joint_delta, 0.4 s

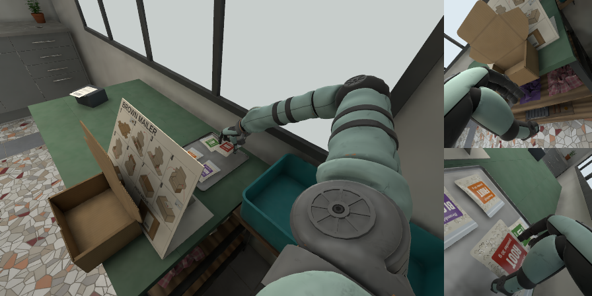R joints 69 95 -99 92 102 -17 11, 474 -511 912, 2 0 -100, 100 7 2, 44, tips 13 1 105, 13 79 106, 5 37 54. L joints 9 56 8 136 114 -98 14, 339 239 1014, 4 -8 -100, -49 87 -9, 40, tips 13 -13 104, 18 -65 105, 3 -66 105. Torso joints 285. Base. Head -45 38. Camera 97 -62 1421, 50 -56 -66, -70 -71 6

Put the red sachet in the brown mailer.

R584576543624416391659486t501508500i500493501m500501499 L501499499499500500499501t500500500i500500500m500500500 B500500500 E501500
